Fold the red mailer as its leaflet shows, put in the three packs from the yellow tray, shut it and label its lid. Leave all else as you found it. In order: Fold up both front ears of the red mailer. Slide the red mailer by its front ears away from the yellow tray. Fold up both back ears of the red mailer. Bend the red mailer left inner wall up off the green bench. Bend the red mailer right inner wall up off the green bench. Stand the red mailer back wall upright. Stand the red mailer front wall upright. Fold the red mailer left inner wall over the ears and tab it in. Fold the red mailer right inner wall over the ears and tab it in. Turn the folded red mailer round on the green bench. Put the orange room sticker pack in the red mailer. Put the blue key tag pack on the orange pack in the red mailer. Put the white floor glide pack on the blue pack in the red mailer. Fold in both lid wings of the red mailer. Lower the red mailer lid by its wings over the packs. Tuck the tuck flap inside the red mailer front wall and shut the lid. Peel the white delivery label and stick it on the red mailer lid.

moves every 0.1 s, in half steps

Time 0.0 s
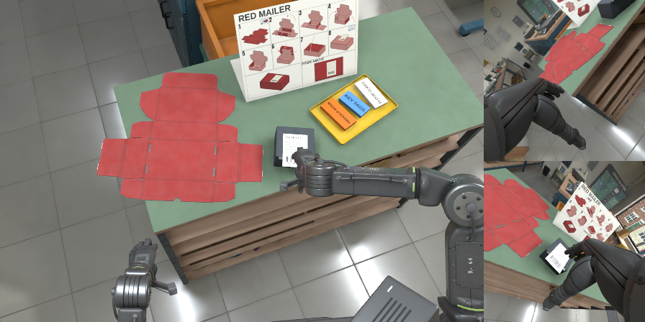C565 R539764366500600500493500600081t513490603i518589604m503590605r489590602l476588586e613703323 L444783310500600500507500400081t513510603i518411604m503410605r489410602l476412586e448767218

R501498498 L501498498
R503494497 L503494497
R503484497e498486501 L504484499e500484500
R504468499e498470501 L504468499e500468500
R502452499e498456501 L502452499e499454502
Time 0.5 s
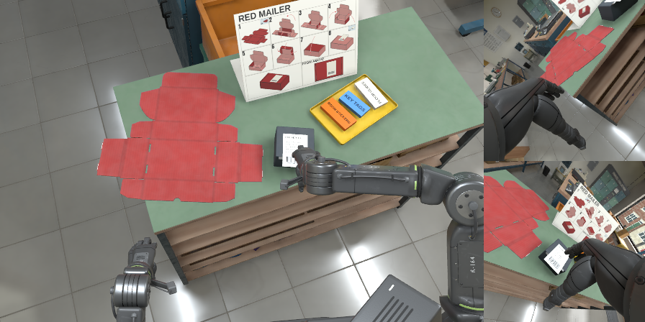C565 R539760366500600500493500600081t513490603i518589604m503590605r489590602l476588586e613701323 L444780310500600500507500400081t513510603i518411604m503410605r489410602l476412586e448765218

R502440499e498450499 L501438498e497450505
R501440498e498450499 L501440498e497448503
R503446497e500452500 L501444498e499450502
R503450497e498452501 L501450498e500452500
R503450497e498452501 L503450497e500452500
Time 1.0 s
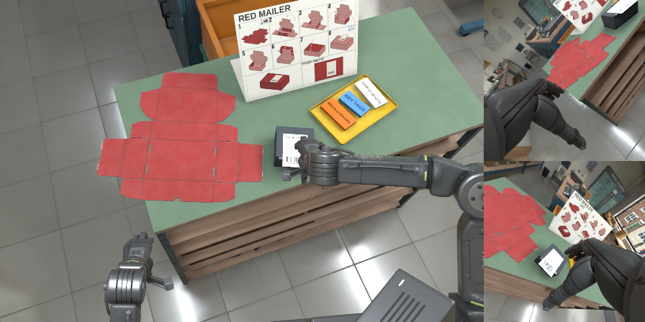C565 R539749366500600500493500600081t513490603i518589604m503590605r489590602l476588586e614690322 L444768310500600500507500400081t513510603i518411604m503410605r489410602l476412586e448754219

R501452498e498452501 L504452499e500452500
R501450498e498452501 L504450499e500450500
R503448497e498450501 L502448499e500450500
R504448499e498450501 L501446498e500448500
R504450499e498450501 L501450498e500450500
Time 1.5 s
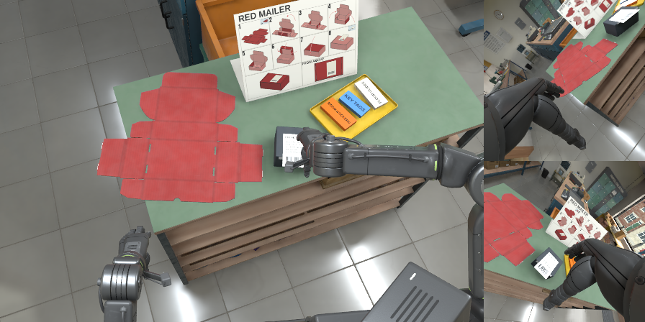C565 R539738366500600500493500600081t513490603i518589604m503590605r489590602l476588586e614679322 L444757310500600500507500400081t513510603i518411604m503410605r489410602l476412586e448743219

R504460499e497454503 L503460497e503450495
R501476498e497470503 L503476497e503466495
hold
hold
L502496499
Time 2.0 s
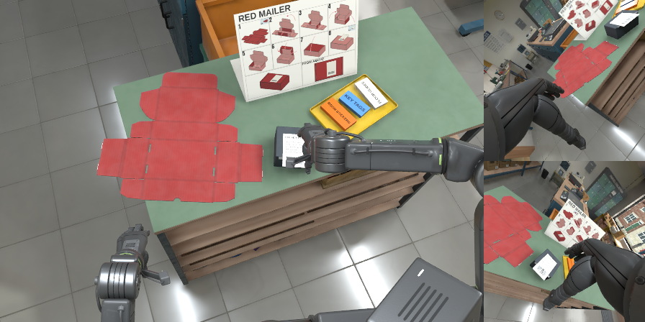C565 R539733366500600500493500600081t513490603i518589604m503590605r489590602l476588586e613672323 L444752310500600500507500400081t513510603i518411604m503410605r489410602l476412586e448736218

hold
hold
hold
B500502500
B501507499
R501498498 B503515499
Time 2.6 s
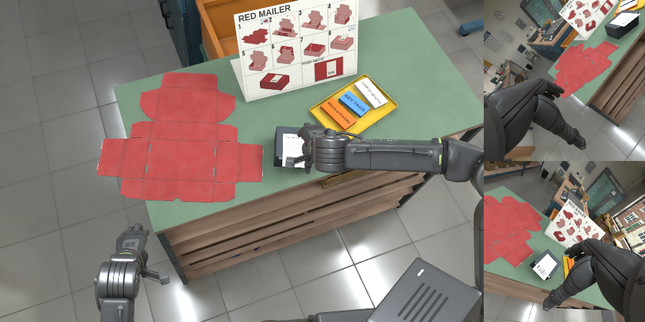C565 R539733366500600500493500600081t513490603i518589604m503590605r489590602l476588586e612672323 L444752310500600500507500400081t513510603i518411604m503410605r489410602l476412586e447736218

B504522498
B505528497
B505534497
B506539497
B507544496
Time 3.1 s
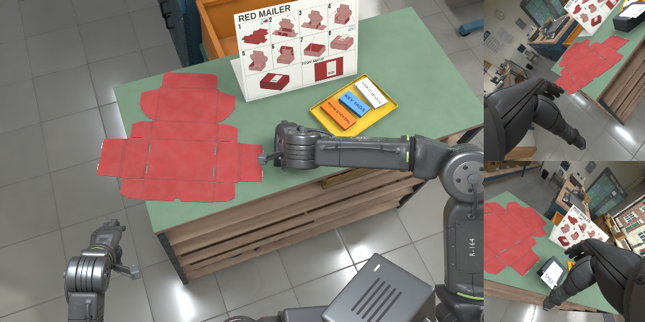C565 R523733368500600500494500600081t513490603i518589604m503590605r489590602l476588586e597672324 L427752313500600500506500400081t513510603i518411604m503410605r489410602l476412586e430736221

B509548495
B509552495
L500500500 B509555495
B510558495
B510559495
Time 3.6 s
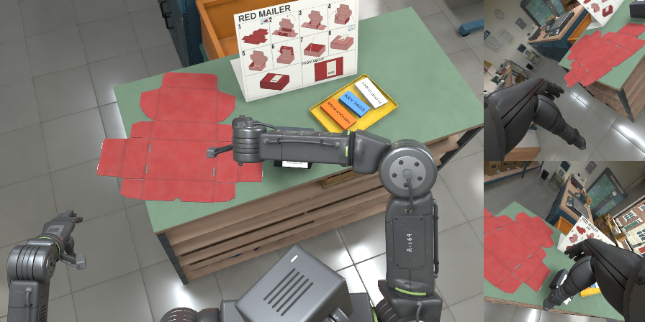C565 R497733372500600500496500600081t513490603i518589604m503590605r489590602l476588586e569672326 L400752319500600500504500400081t513510603i518411604m503410605r489410602l476412586e401736227

B510559495
B510559494
B510558494
B509556495
B509553495
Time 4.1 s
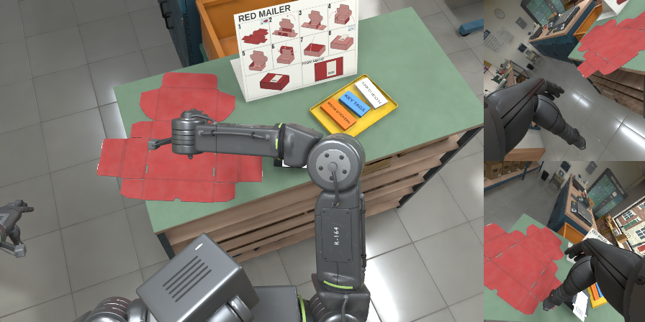C565 R467733377500600500498500600081t513490603i518589604m503590605r489590602l476588586e539672329 L369752326500600500502500400081t513510603i518411604m503410605r489410602l476412586e369736233

B509549495
B508545496
B507541497
B506536497
B505529497
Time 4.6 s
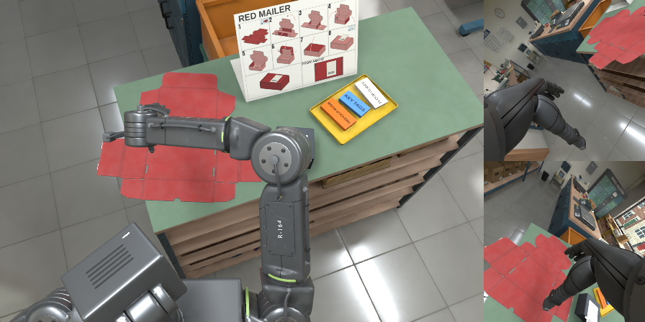C565 R445733381500600500499500600081t513490603i518589604m503590605r489590602l476588586e517672332 L346752331500600500501500400081t513510603i518411604m503410605r489410602l476412586e345736239

B504523498
B502517498
B501510499
hold
hold
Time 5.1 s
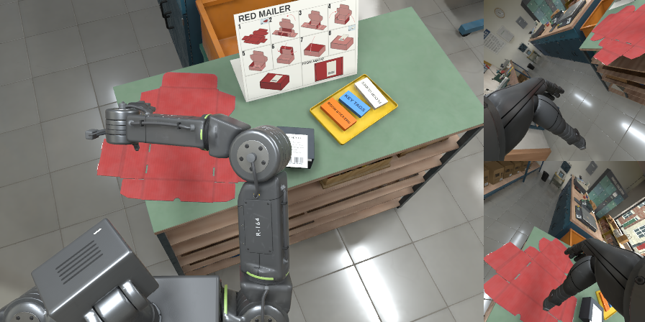C565 R438733382500600500500500600081t513490603i518589604m503590605r489590602l476588586e509672333 L339752333500600500500500400081t513510603i518411604m503410605r489410602l476412586e337736241

hold
hold
hold
hold
hold
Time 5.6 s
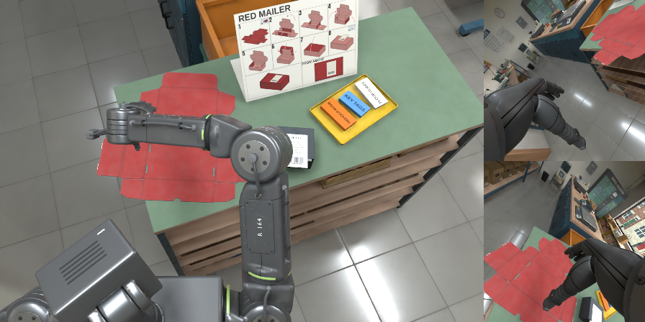C565 R438733382500600500500500600081t513490603i518589604m503590605r489590602l476588586e509672333 L339752333500600500500500400081t513510603i518411604m503410605r489410602l476412586e337736241

hold
hold
Lm500502500
Li498500500m500517498r500511501l500503502
Li496500500m500540486r500539494l501520506
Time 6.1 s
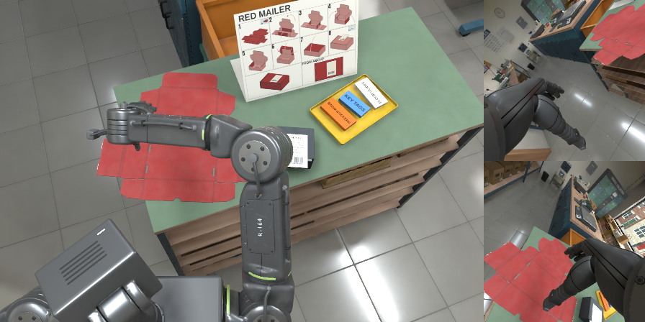C565 R438733382500600500500500600081t513490603i518589604m503590605r489590602l476588586e509672333 L339752333500600500500500400081t513510603i517411604m503415605r489412602l476413586e337736241

Li496500500m501548466r501552474l505547495
Li497500500m502535461r502542458l506552471
Lm502514471r502520460l504534461
Lm501503487r500504477l501510471
Lr501500492
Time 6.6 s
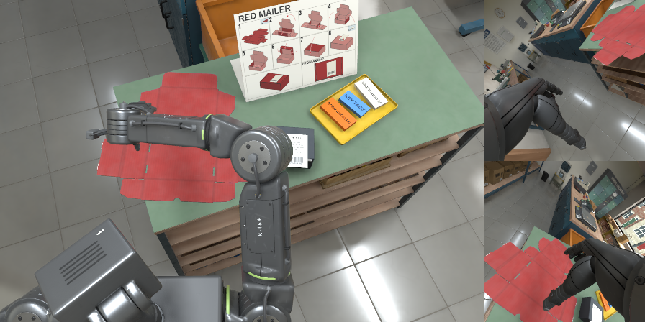C565 R438733382500600500500500600081t513490603i518589604m503590605r489590602l476588586e509672333 L339752333500600500500500400061t513511603i513411604m505463564r491466558l482468555e337736241

Ll501500497
Rm500498500 Lr500500499l501500498
Ri498500500m500483498r500489501l500497502 Lr500500499
Ri496500500m500460486r500467495l501480506
Ri496500500m501452466r501448473l505453495 Ll500500499
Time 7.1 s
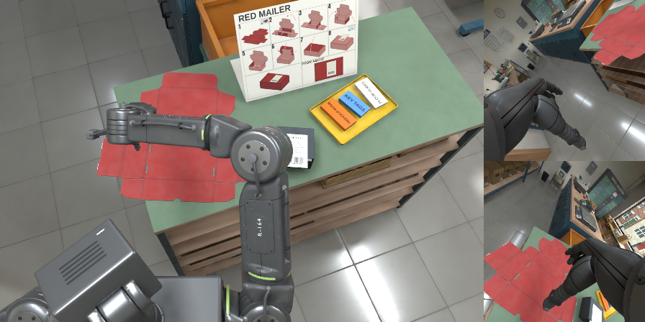C565 R438733382500600500500500600072t513490603i515589604m503561599r489567601l477576591e509672333 L339752333500600500500500400061t513511603i513411604m505464563r492466556l482468552e337736241

Ri497500500m502465461r502456458l506448471
Rm502486471r502478459l504466461
Rm501497487r501495477l501490471
Rl500502488 Ll500499499
Rl500501496
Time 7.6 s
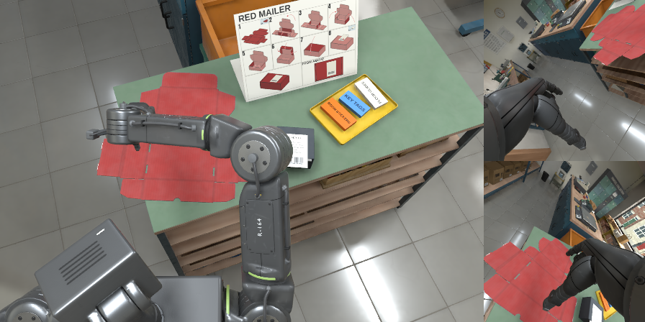C565 R438733382500600500500500600061t513489603i513589604m505537563r492534556l482533553e509672333 L339752333500600500500500400061t513511603i513411604m505464563r492466556l482468551e337736241

Rr500500499l500501497 L504500499
L506504500499502498500
L510510505501506496500e500512506
Rl501500499 L516518512502510491500e500520513
L524526518503514489500e500530523
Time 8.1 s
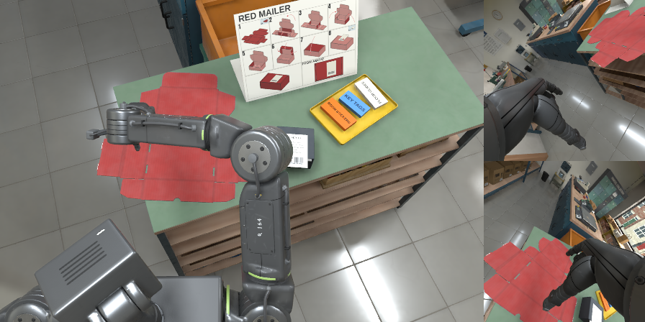C565 R438733382500600500500500600061t513489603i513589604m505536563r492534556l482533550e509672333 L341755334504600500496500400061t513511603i513411604m505464563r492466556l482467550e337738242

L535534525502518487500e500534527
L545540531504522484500e501540533
L555542538505528482500e502544541
L565544543506532479500e502546549
L575546551506538479500e502548558
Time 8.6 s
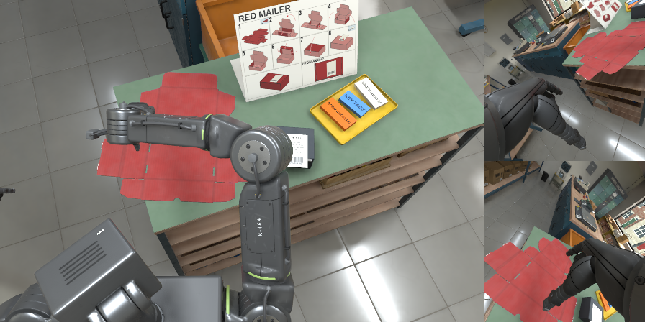C565 R438733382500600500500500600061t513489603i513589604m505536563r492534556l482533550e509672333 L353764343517599501476505403061t513511603i513411604m505464563r492466556l482467550e337747249

L587544556508542479500e503546566
L597542559511544480500e505544574
L605536559511546482500e507540579
L613532556513548486500e508534585
L618528555515550487500e510526591
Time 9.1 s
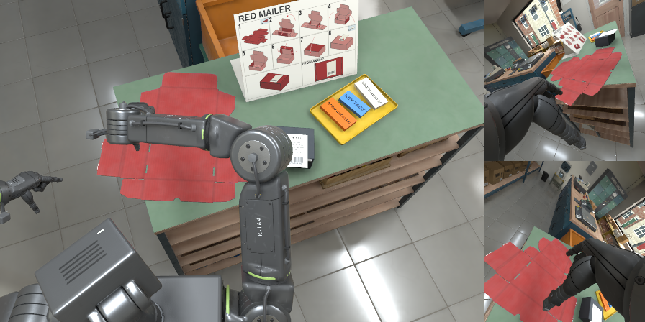C565 R438733382500600500500500600061t513489603i513589604m505536563r492534556l482533550e509672333 L372773355529596499449515416061t513511603i513411604m505464563r492466556l482467550e338756266

L617524551516552489500e511516593
L616522545515552494500e511506595
L609520539514550498500e511496593
L599518533515548502500e510488589
L587518526516544504500e508478583
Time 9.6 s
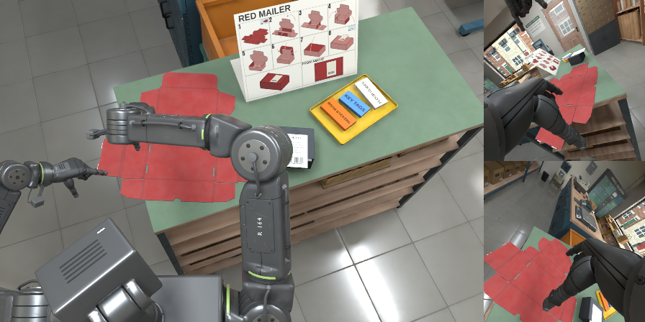C565 R438733382500600500500500600061t513489603i513589604m505536563r492534556l482533550e509672333 L399779366531595496419525447061t513511603i513411604m505464563r492466556l482467550e340756287

L573520522515540508500e506470577
L560520518514536511500e506466571
L546520515512534513500e507462565
L533520513510530514500e506460557
L520520513510526514500e504458549
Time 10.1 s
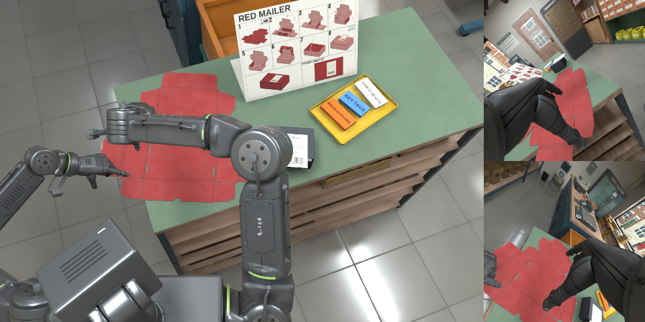C565 R438733382500600500500500600061t513489603i513589604m505536563r492534556l482533550e509672333 L410784370522598497406520473061t513511603i513411604m505464563r492466556l482467550e341749302

L510518512510520514500e504460541
L501516510508516514500e503464532
L498512507506514513500e504470526
L495510506505512511500e502472522
L495508506505508509500e503480518
